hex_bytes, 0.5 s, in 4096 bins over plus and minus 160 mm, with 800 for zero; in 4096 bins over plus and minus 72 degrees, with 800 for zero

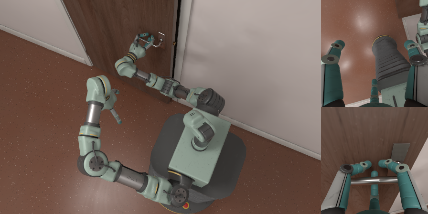R -67 1447 909, 56 9 83, 70 49 -52, 22, tips 0 -17 146, 17 10 146, -17 10 146. L -232 1264 432, 0 100 0, 40 0 92, 142, tips 0 82 147, 71 -41 147, -71 -41 147. Camera 2475, 0 95 32, 100 0 0

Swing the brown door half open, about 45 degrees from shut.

83F7DF6737E881F804D5D8007F2800800800800800800800801809801800800800000800800800800800800800800800
